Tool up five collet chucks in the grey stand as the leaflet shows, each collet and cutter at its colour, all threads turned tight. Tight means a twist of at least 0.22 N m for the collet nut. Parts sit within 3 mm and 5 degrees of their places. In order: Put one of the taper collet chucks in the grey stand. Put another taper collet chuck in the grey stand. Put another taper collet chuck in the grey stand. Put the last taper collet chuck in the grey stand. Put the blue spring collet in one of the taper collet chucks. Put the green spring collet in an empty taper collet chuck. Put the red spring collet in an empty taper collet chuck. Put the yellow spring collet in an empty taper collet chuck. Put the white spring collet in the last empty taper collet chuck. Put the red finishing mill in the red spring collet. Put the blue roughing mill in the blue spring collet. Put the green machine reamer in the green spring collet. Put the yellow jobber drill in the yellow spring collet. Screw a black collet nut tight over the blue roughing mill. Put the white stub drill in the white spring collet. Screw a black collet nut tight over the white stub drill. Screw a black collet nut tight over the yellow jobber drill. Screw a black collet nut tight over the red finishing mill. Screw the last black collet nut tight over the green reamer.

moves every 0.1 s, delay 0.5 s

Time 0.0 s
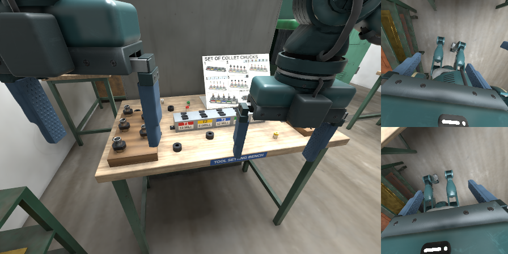C534 R535549301499600500600501494110e605509279 L474531289500600501600500494110e401490276 E503534

hold
R500497500 L500497500
R500491500e500491500 L500491500e500491500
R500483500e500482500 L500483500e500482500
R500477500e500478500 L500477500e500478500
R500475500e499478500 L500475500e501478500
R500475500e499478500 L500476500e501478500
R500479500e500479500 L500479500e500479500
R500480500e500479500 L500480500e500480500
R500482500e500480500 L500482500e500480500
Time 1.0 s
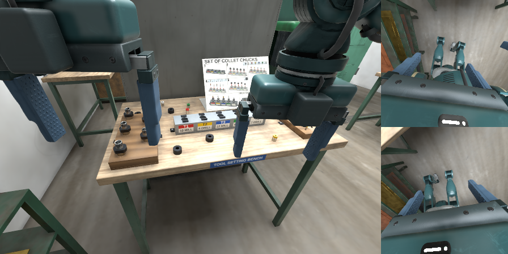C534 R535548301499600500600501494110e605509279 L474530289500600501600500494110e401490276 E503534

R500487500e501482501 L500487500e499481501
L500494500
hold
R500500500
hold
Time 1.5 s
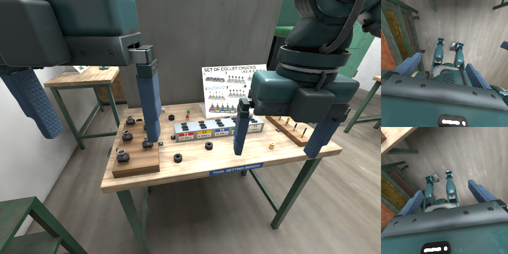C534 R535548301499600500600501494110e605508279 L474529289500600501600500494110e401490276 E503534

hold
R508503499500501500460 L494506501500500500460
R518508497500501500460 L487513503500499500460
R530514494500502500460 L478520504500498500460
R540519491500504500460 L471526505500498500460
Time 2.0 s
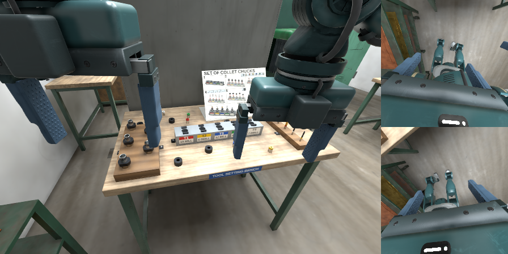C534 R535549301499600500600501494110e605509279 L474531289500600501600500494110e401490276 E503534

R546522490500504500460 L466531506500498500460e469527491
R546522491499503500460 L465532507500498500463e470528487
R546521491499504499500 L465531507500498500500
R547521491500504499500 L465532507500498501500
R546522491500504499500 L465532506500497501500
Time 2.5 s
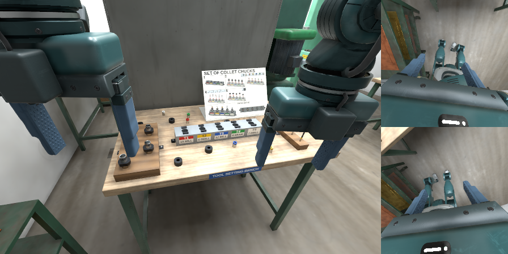C534 R547555299499600500600501490078e616516272 L465539291500600501600500497081e392498275 E503534

R547522490500504499500 L464532506
R547522491500504500500 L464532506500498500500
R546522491500504500500 L465532507500497500500
R547522491500504499500 L465532507500497501500
R547522491500504499500 L465532507500498501500
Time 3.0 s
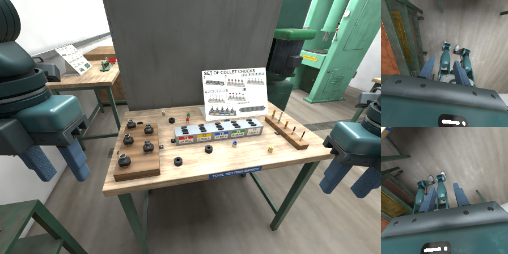C534 R573567294499600500599501483038e631532250 L445557295500600500600500501044e376516268 E503534

R547522491500504499500e497517464 L465532507500498501500
R546521492500503499500e495516469 L465531507501498501500
R544520493500503499500 L468529507501498501500
R539518493500503499500 L472525506500498500500
R530514494500503499500 L479519504500498500500
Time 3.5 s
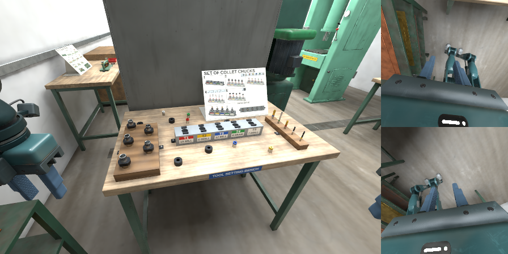C534 R599580288499600500597501475038e634544225 L426575298501600500600499505044e367536254 E503534

R518508497 L486512503
R508504499 L493505502
hold
L500500500
R500499501
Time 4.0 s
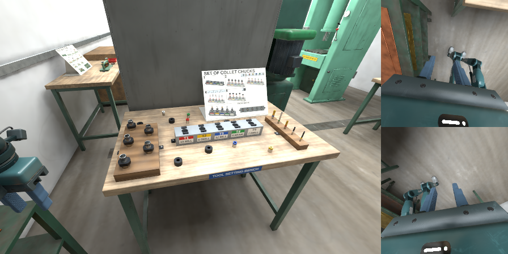C534 R620590284500600500595500470038e631550211 L410590301501600500600499509044e365546242 E503534

hold
B503498501
R500500500 B508494503
B514490505
B520486507
B525482508
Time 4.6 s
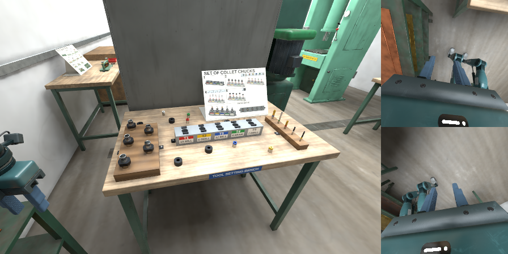C534 R623591284500600500595500469038e631550210 L408591302500600500600500509044e365547241 E503534

B530478510
B535475512
B539472514
B543470515
B546468516
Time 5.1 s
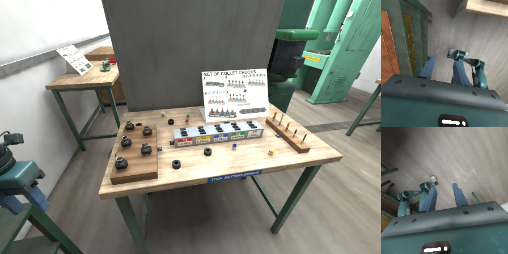C533 R623591284500600500595500469038e633550212 L408591302500600500600500509044e366547243 E503534

B548466516
B550465517
B552464518
B553464518
B552463518
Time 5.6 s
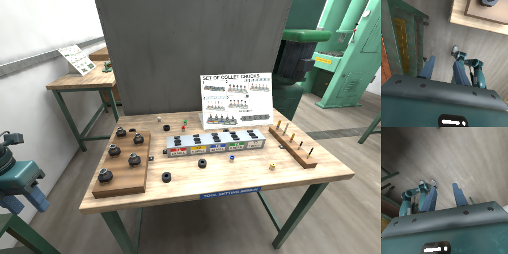C533 R623591284500600500595500469038e633550214 L408591302500600500600500509044e367547243 E503534

L500500500 B552463518
B550465517
B549466517
B546468516
B543470515
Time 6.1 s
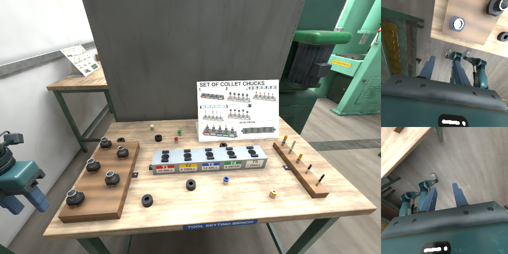C534 R623591284500600500595500469038e634550214 L408591302500600500600500509044e367547243 E503534

B539472513
B535475512
B530479510
B525482509
B520486507
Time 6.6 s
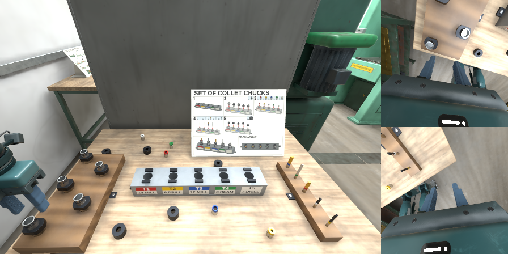C534 R623591284500600500595500469038e633550213 L408591302500600500600500509044e366547243 E503534

B514490505
B508494503
hold
hold
hold
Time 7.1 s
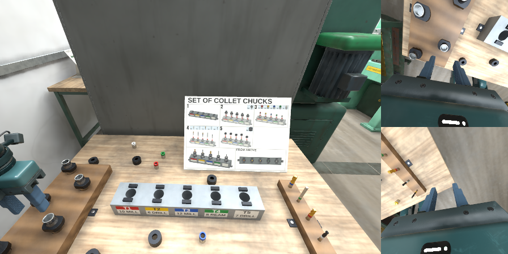C534 R623591284500600500595500469038e632550211 L408591302500600500600500509044e365547242 E503534

hold
hold
E499503
E495516
E489534
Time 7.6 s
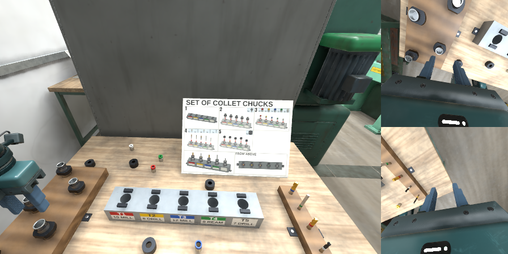C533 R623591284500600500595500469038e631550210 L408591302500600500600500509044e365547241 E503534

E486543
E489534
hold
hold
hold
hold
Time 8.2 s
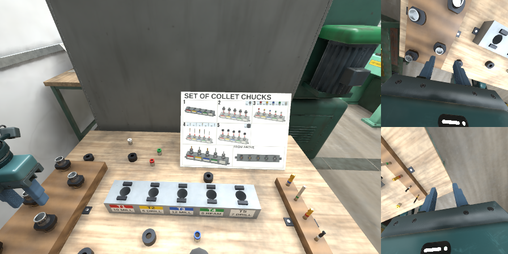C538 R621589288500600500596500472038e632548215 L406589300500600500599500512044e364545238 E502539

hold
hold
L499497500500499500500
L498495500500498500500
L494504499500496500500
L491516499500494500500
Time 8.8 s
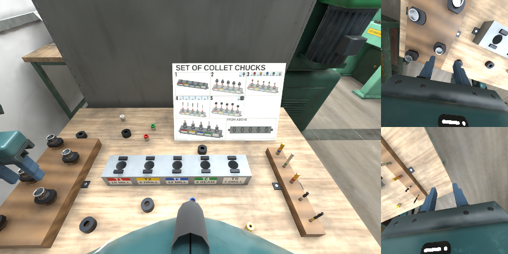C544 R619587292500600500597500475038e632546220 L404588298500600500599500515044e364543235 E500544

L491524499500493500500
L493527499500495500500
L496522500500497500500
L499516500
L500509500
L500505500
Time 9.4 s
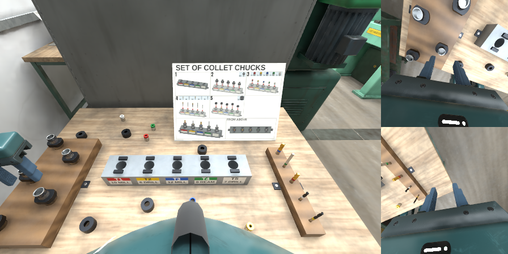C544 R619587292500600500597500475038e632546220 L401591298500600500597500522044e364544232 E500544

hold
L500501500
hold
hold
L500508499
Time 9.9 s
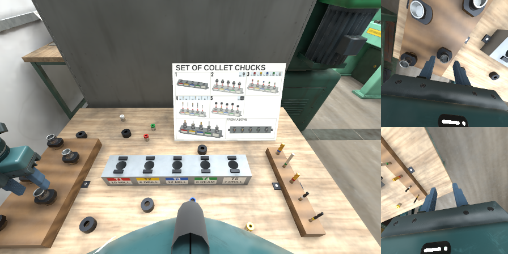C544 R619587292500600500597500475038e632546220 L400600298500600500596500526044e364545231 E500544

L500516499
L500518499
L500515500
L500509500
L500503500
hold
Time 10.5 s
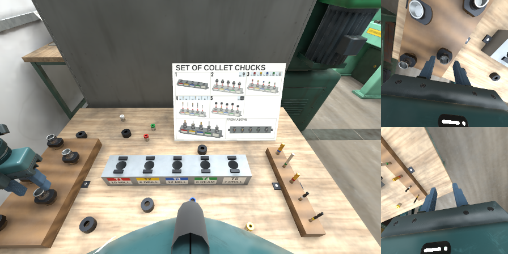C544 R619587292500600500597500475038e632546220 L400604298500600500597500526044e364545231 E500544

L500500500500500500469
hold
hold
hold
hold
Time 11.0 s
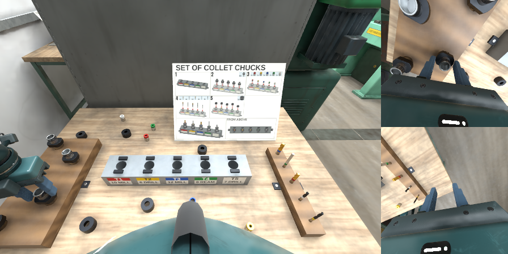C544 R619587292500600500597500475038e632546220 L400609298500600500597500526044e364544232 E500544

hold
L500498500
L500491500
L500481500
L500466500
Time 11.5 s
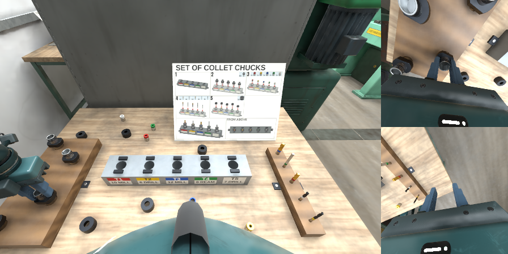C544 R619587292500600500597500475038e632546220 L400609298500600500597500526024e364544232 E500544

L503455501
L512457503
L523466505
L537479508
L547490510
L551496510e507474546
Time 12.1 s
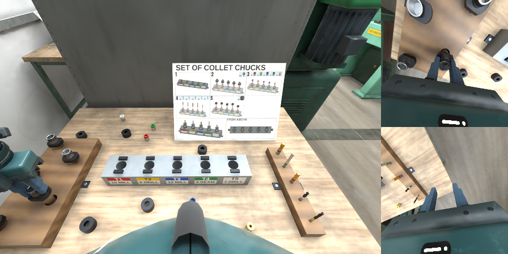C544 R619587292500600500597500475038e632546220 L400598297500600500597500526024e364544231 E500544

L552499509e512473549
L552500510e517474551
L552501510e523476552
L552500510e529476551
L553500510
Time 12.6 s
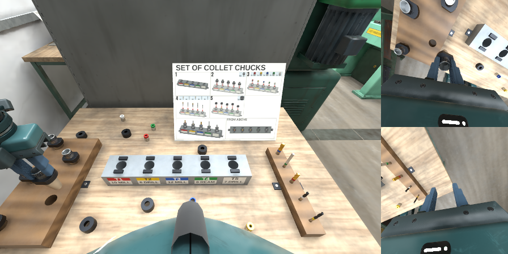C544 R619587292500600500597500475038e632546220 L418585301500600500597500526024e366534250 E500544

L552500510
L552501510
L552501511e545489539
L552500511e548491535
L553500511e548493531
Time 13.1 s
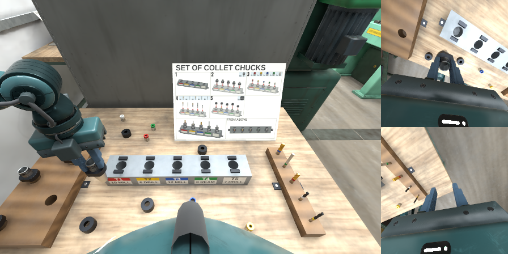C544 R619587292500600500597500475038e632546219 L446586306499600500597501526024e380521279 E500544

L552500511e548496526
L552500511e549499522
L552500511e549501518
L552500511e549501514
L552500511
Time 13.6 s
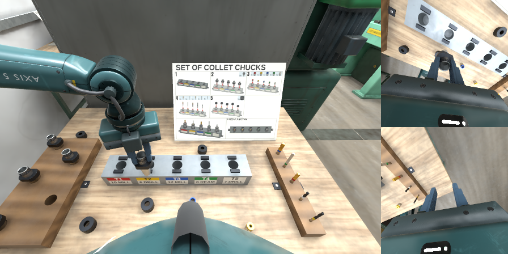C544 R619587292500600500597500475038e632546219 L474587311499600500597501526024e405516300 E500544

L552500511
L552501511
L550501511501500499500
L547502510
L536505508
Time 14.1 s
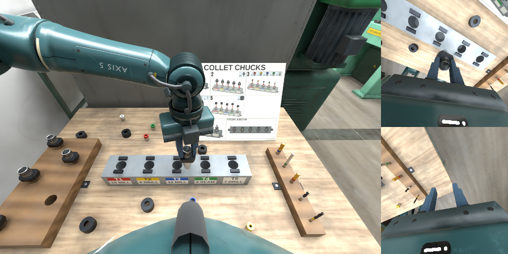C544 R619587292500600500597500475038e632546219 L503587317499600500597501526024e433517309 E500544

L524506506
L512506505
L504504503
L500502501
hold
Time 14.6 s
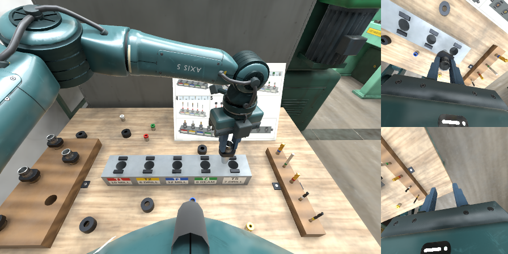C544 R619587292500600500597500475038e632546219 L530589321500600500597500526024e458522309 E500544

L500500500
hold
L500499500
hold
L499499500
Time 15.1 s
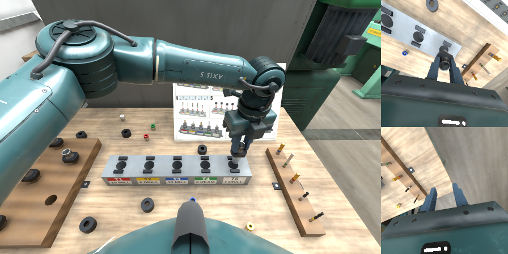C544 R619587292500600500597500475038e632546219 L534591323500600501597500526024e461524309 E500544

L499501500
L498505500
L499511499
L500515499
L500518500
L500520500
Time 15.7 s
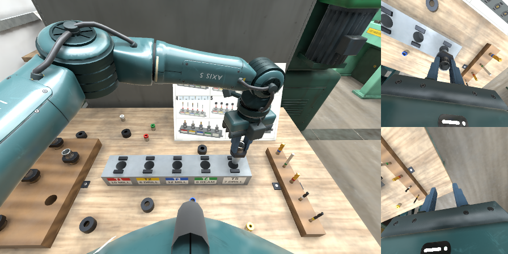C544 R619587292500600500597500475038e632546219 L534592323500600501597500526024e461524309 E500544

L500520500
L500517500
L500512500
L500507499
hold
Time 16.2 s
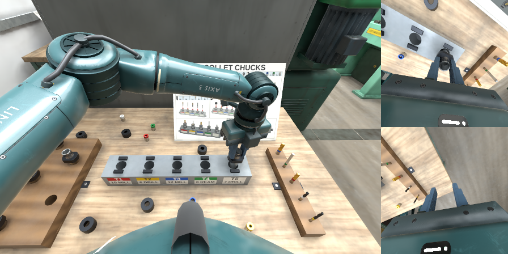C544 R619587292500600500597500475038e632546219 L534601323500600500597500526024e462529310 E500544

L500500500
hold
hold
L500501500500500500513
hold
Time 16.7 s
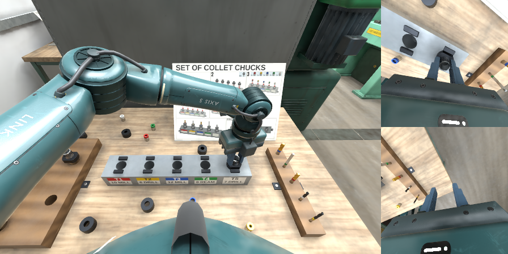C544 R619587292500600500597500475038e632546220 L534607323500600501597500526024e463533310 E500544

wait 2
L500495500500500500507
L499486500e499488499
L492478501
L478473501
L464477502
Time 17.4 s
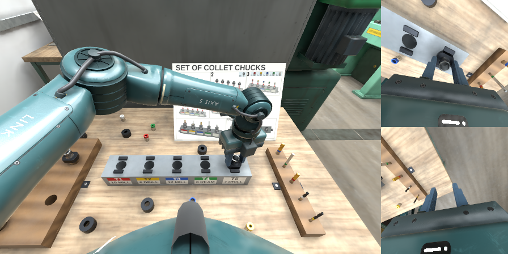C544 R619587292500600500597500475038e632546220 L534608323500600501597500526037e463533310 E500544

L453486503
L447495503
L445499503
L445501503
L445501502
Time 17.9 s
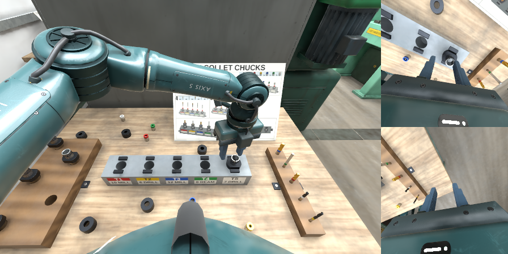C544 R619587292500600500597500475038e632546220 L525597323500600501596500526044e453524311 E500544

L444501502e452497487
L444501503e453496483
L445501503
L446501503
L446500503
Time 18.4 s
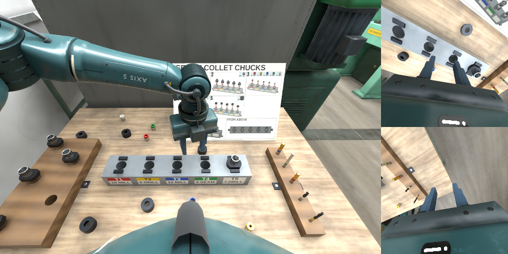C544 R619587292500600500597500475038e632546219 L495596325501600501597499526044e424522309 E500544

L445500503
L445501503e463503470
L445501503
L446501503
L445501503
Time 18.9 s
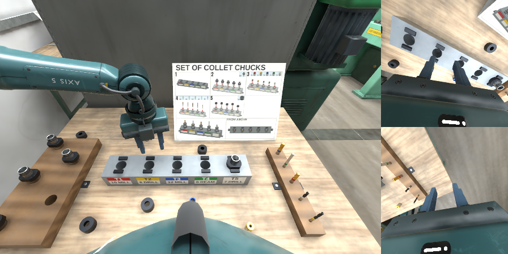C544 R619587292500600500597500475038e632546219 L465596327500600501597499526044e398522297 E500544

L445500503
L445500503
L446501503e484505472
L446503503
L453504503
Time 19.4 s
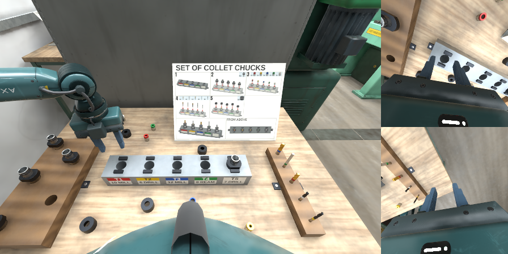C544 R619587292500600500597500475038e632546219 L435596328501600500597499526044e379526280 E500544

L464507502
L478508502
L490507501
L498505500
L500503500
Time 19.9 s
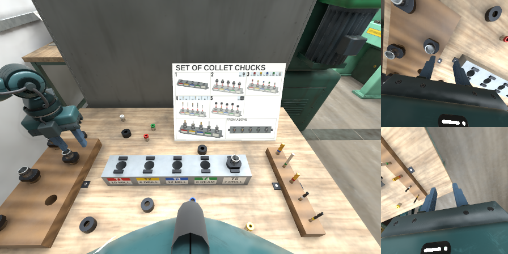C544 R619587292500600500597500475038e632546220 L406597330501600500597499526044e370531265 E500544

hold
hold
hold
L501508500
L501516499
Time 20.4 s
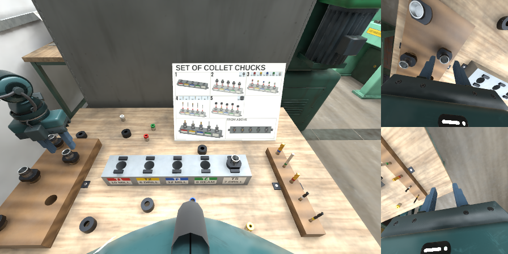C544 R619587292500600500597500475038e632546220 L400601330500600500597500526044e369532263 E500544

L500518499
L500515500
L500509500
L500503500
hold
L500500500500500500469
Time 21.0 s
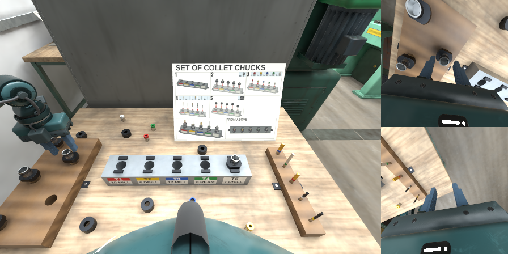C544 R619587292500600500597500475038e632546220 L400605330500600500597500526044e370534264 E500544

hold
hold
hold
hold
hold
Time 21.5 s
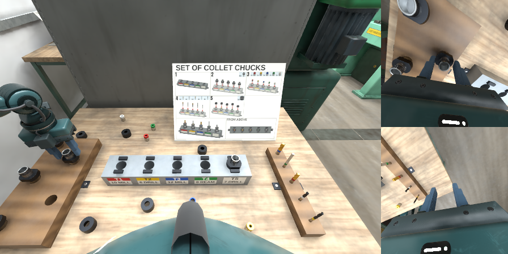C544 R619587292500600500597500475038e632546220 L400608330500600500597500526043e370534264 E500544

L500499500
L500492500
L500481500
L500465500
L502454500e500488496
L511457500
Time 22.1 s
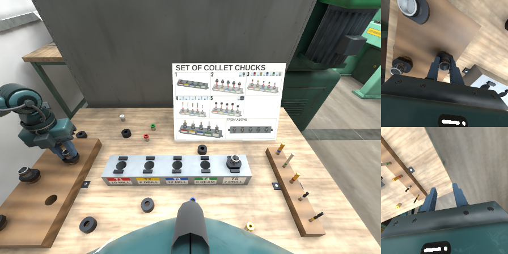C544 R619587292500600500597500475038e632546220 L400608330500600500597500526024e370534264 E500544

L523466499
L537478498
L547488498
L551496497
L552500497e517487527
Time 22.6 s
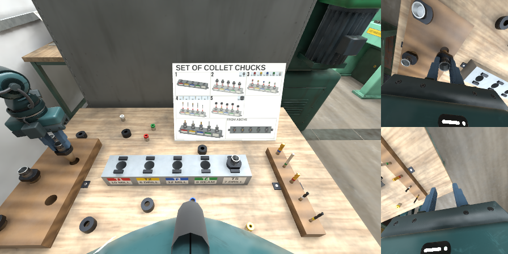C544 R619587292500600500597500475038e632546220 L401593330500600500596500526024e370530262 E500544

L552501497e520485528
L552500496
L552500496
L552501497
L551500497
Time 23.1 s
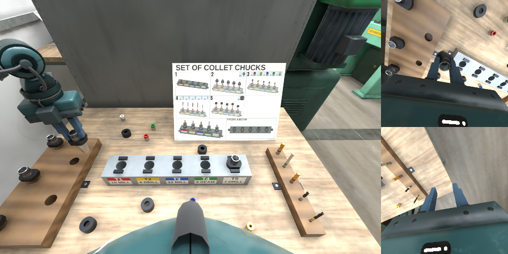C544 R619587292500600500597500475038e632546220 L423585329500600500597500526024e376524273 E500544

L552500497e535490529
L551500497e538490527
L551500497e540493525
L552501496e541496523
L552500497e543498521
